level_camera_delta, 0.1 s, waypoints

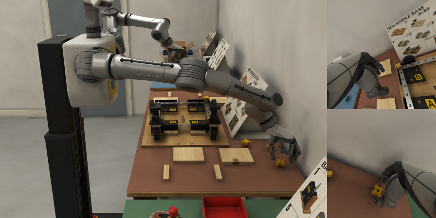R 458 645 1255, 0 100 0, 95 0 -30, 50, tips 13 18 134, 25 84 136, 6 84 135, -11 44 71. L 88 431 1988, 4 100 0, -95 4 -30, 46, tips 14 -20 134, 26 -82 136, 6 -82 135, -11 -43 71. Base. Camera 1508, -1 33 95, 100 2 0

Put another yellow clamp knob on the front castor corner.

R499511500500501500499t500500500i500500500r501500500 L500501500500500500501t500500500i500501499m501500501r500500499 B500500500
